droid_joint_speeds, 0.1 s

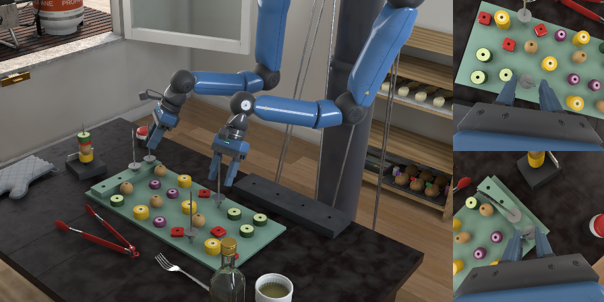R joints 18 -5 109 -8 -78 -163, 471 -378 109, 38 -27 -88, -58 -82 0, 28. L joints -44 12 89 -21 -82 -132, 493 -72 108, 47 4 -88, 8 -100 0, 46. Torso joints 725. Base. Camera 1609 834 993, -69 -54 -48, -63 77 2

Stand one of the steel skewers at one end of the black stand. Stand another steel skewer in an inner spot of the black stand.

[0.00, -0.03, -0.07, 0.00, 0.10, 0.02, 0.85, 0.00, 0.00, -0.07, 0.00, 0.07, 0.03, 0.85, 0.000, 0.000, 0.000, 0.00]
